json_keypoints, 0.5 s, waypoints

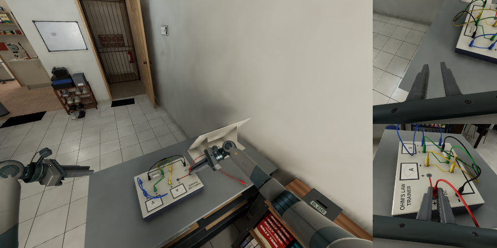R 613 -90 82, -9 83 -55, 99 11 1, 11. L 579 425 206, 51 -43 -74, -65 -76 0, 28. Base. Camera 142 -8 767, 81 -8 -58, -10 -99 0
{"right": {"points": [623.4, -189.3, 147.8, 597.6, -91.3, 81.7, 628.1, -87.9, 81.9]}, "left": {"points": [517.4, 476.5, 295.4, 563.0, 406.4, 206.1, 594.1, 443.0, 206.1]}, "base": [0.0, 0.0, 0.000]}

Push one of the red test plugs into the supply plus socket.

{"right": {"points": [622.5, -189.3, 128.9, 601.5, -91.0, 62.6, 621.4, -88.8, 62.5]}, "left": {"points": [518.0, 476.1, 295.4, 563.3, 405.7, 206.1, 594.8, 442.8, 206.1]}, "base": [0.2, -0.2, 0.000]}
